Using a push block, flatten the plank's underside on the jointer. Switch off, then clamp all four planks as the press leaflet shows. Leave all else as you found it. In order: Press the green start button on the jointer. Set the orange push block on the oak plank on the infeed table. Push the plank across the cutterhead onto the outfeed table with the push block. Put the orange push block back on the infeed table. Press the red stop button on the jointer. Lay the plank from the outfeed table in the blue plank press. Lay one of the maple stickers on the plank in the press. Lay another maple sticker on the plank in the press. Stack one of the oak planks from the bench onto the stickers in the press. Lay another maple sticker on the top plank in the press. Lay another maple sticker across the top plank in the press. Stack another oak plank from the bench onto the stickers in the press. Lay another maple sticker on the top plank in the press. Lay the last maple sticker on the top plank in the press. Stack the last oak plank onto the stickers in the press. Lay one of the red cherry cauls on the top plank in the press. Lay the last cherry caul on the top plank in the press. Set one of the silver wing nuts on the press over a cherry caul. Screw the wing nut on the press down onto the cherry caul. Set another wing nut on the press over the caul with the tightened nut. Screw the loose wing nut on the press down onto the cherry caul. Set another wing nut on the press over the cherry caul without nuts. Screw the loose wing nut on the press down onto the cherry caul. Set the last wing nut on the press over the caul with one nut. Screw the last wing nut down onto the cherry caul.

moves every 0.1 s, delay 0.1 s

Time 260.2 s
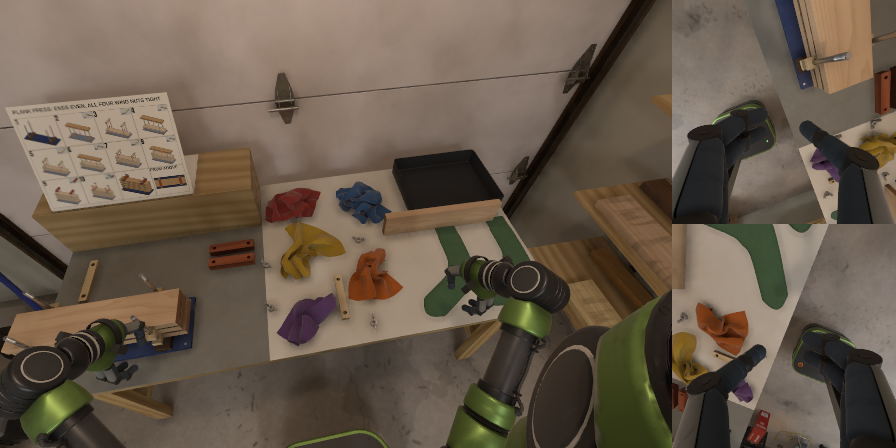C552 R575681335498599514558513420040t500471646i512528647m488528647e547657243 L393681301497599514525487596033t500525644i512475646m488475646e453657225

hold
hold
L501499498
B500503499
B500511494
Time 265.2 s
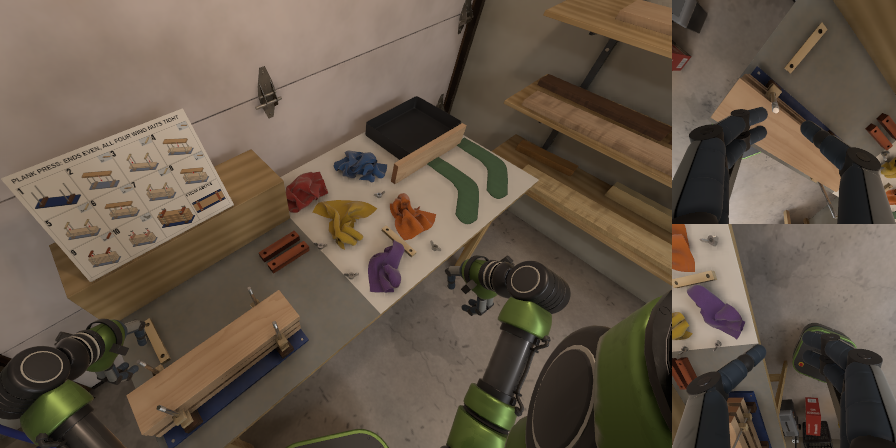C552 R575681335497599514558513419040t500471646i512528647m488528647e547657243 L393680301497599513525488596036t500527645i512474647m488474647e452657226

L473479514496508501500
L462493527497513503500
L457512536496517504500
L458525539496520504500
L464534539495522503500
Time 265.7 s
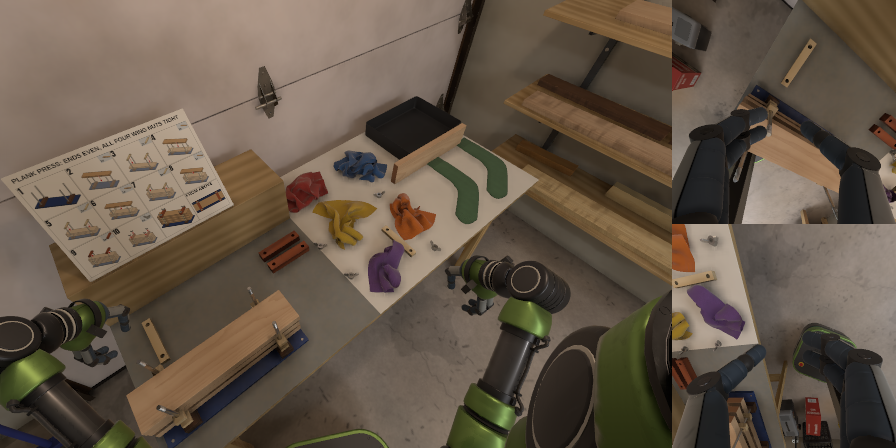C552 R575681335497599514558513419040t500471646i512528647m488528647e547657243 L378680312496600508544495590036t500527645i512474647m488474647e436657239

L471539537495523502500
L478544533496523500500
L485548529496523499500
L494553523495522497500
L501557517495521496500
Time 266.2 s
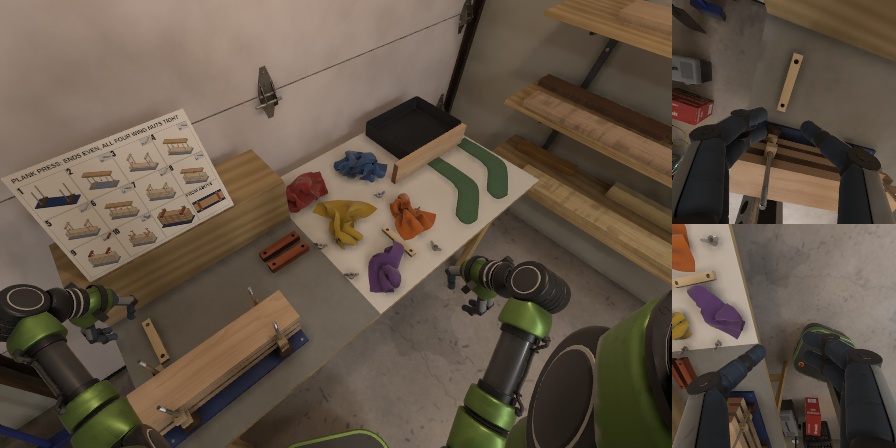C552 R575681335497599514558513419040t500471646i512528647m488528647e547657242 L371699325499600502570500572036t500527645i512474647m488474647e423653252

L503561513497516497500
L502560510499510499500
L501544507
hold
L501509501
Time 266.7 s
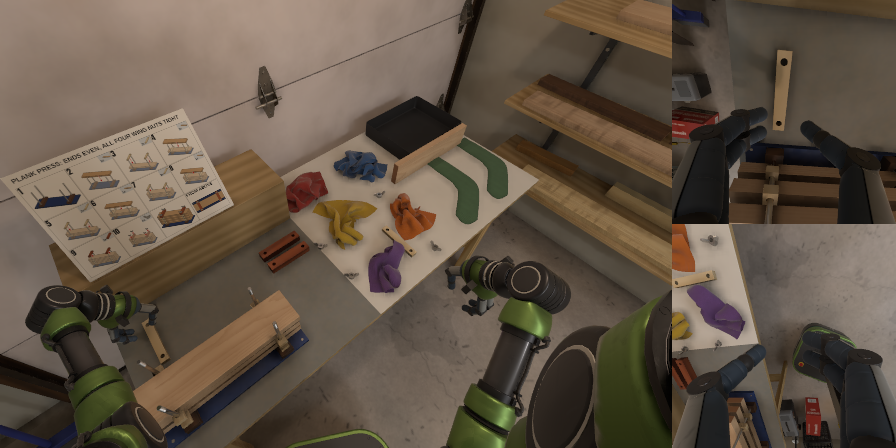C552 R575681335497599514558513419040t500471646i512528647m488528647e547657242 L371717328501600499577500563036t500527645i512474647m488474647e418651257

hold
hold
hold
L498520499
L495540499
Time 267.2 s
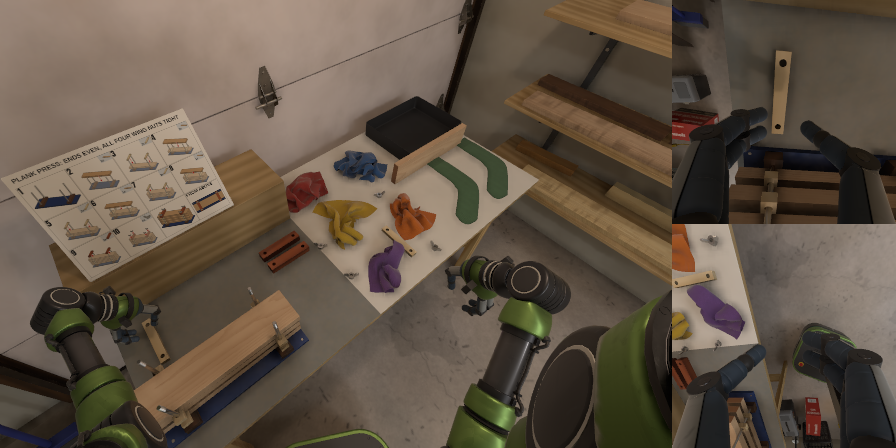C552 R575681335497599514558513419040t500471646i512528647m488528647e547657242 L371719329500600500578500563036t500527645i512474647m488474647e418651257

L494551498
L495550498
L498542498
L499533498
L500521498
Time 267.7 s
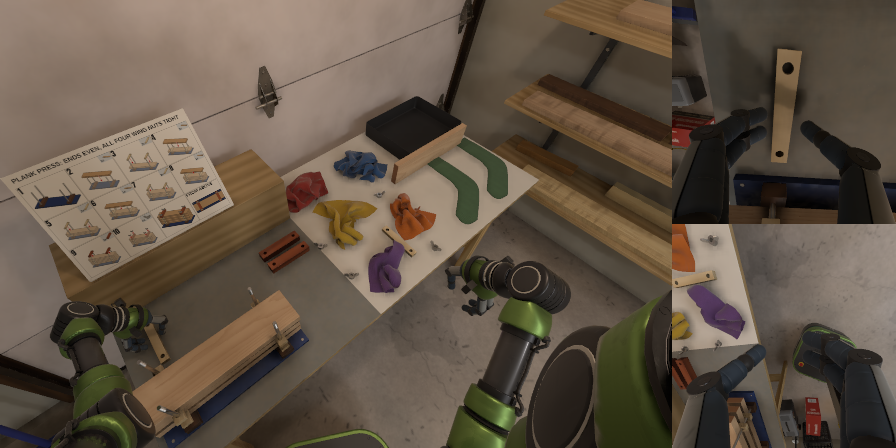C552 R575681335497599514558513419040t500471646i512528647m488528647e547657242 L370737328501600500577500563036t500527645i512474647m488474647e413647262

hold
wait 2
Li500499500
Lm500499499
Lt500497501i500505500m500505500
Lt500496501
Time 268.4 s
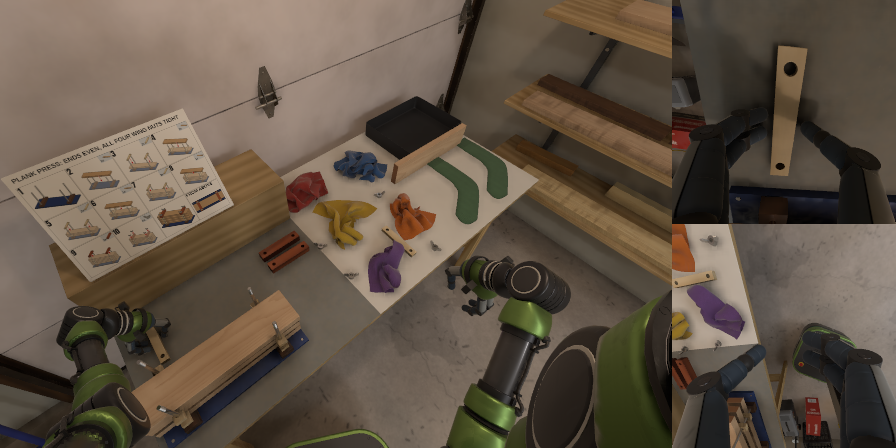C552 R575681335497599514558513419040t500471646i512528647m488528647e547657242 L369740328500600500577500563036t500527645i512474647m488474647e411647263

Lt500496500i500505500m500505500
Lt500494500i500506500m500506500
Li500506500m500506500
Lt500495500m500505500
Li500506500m500501500
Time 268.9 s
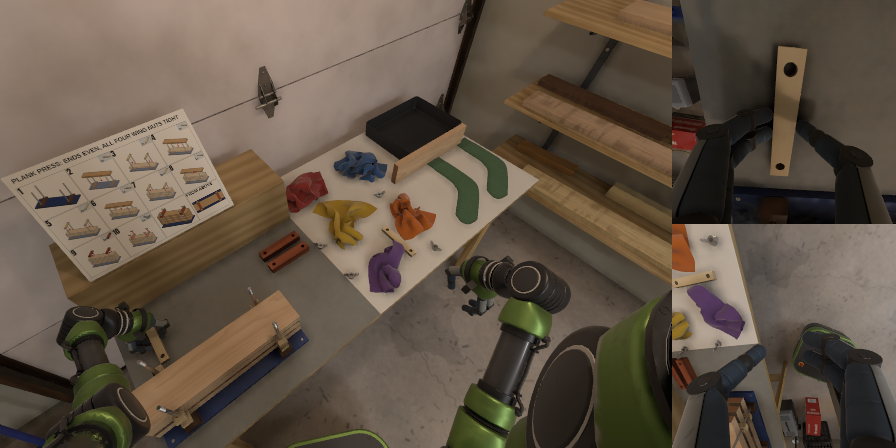C552 R575681335497599514558513419040t500471646i512528647m488528647e547657242 L369740328500600500577500563022t500521646i512481647m488481647e411647263

Lt500496499i500502499m500503499
Lt500492497i500506498m500507498
Lt500487495i500509496m500510496
L501500499t500487495i500510496m500511496
Lt500487495i500510496
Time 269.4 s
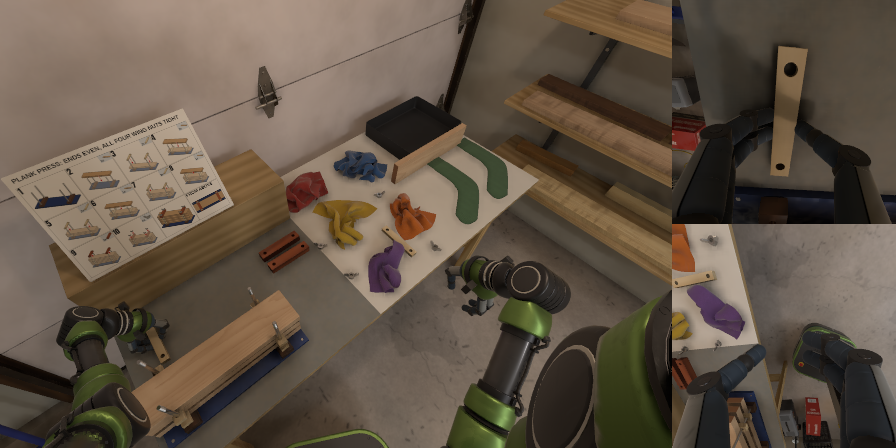C552 R575681335497599514558513419040t500471646i512528647m488528647e547657242 L369740328500600500577500563019t500519645i512483646m488483646e412647263

hold
hold
L501477501500498501500
L503455502501496502500
L511438506501495504500
L523434508501495504500
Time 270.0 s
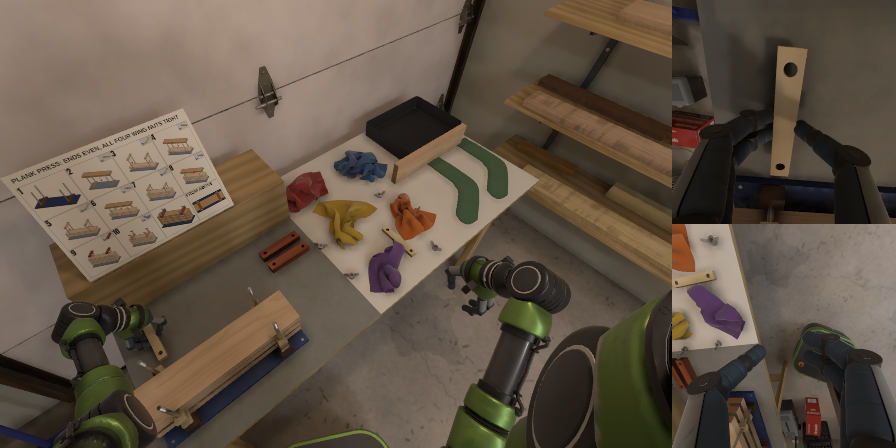C552 R575681335497599514558513419040t500471646i512528647m488528647e547657242 L371727329498600500575501566019t500519645i512483646m488483646e417650259

L536437512501496504500
L546443514500497503500
L553450514500498503500
L558454513
L562459510501500501500
